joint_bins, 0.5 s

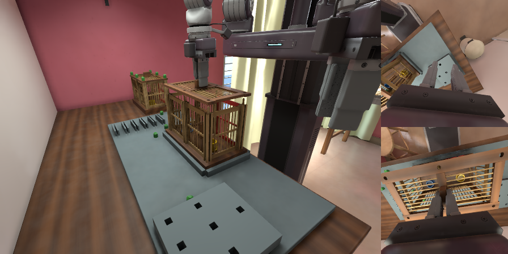R joints -28 25 23 114 3 20 25, 339 -35 1028, -4 0 -100, 0 100 0, 13. L joints 26 22 25 109 0 23 -72, 367 341 1045, 1 0 -100, 71 71 0, 34. Torso joints 851. Base. Camera 650 434 1137, -45 -79 -43, -86 51 -3

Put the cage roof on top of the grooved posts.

128 138 134 123 130 117 126 0 128 128 128 128 128 128 128 94 128 128 128 128
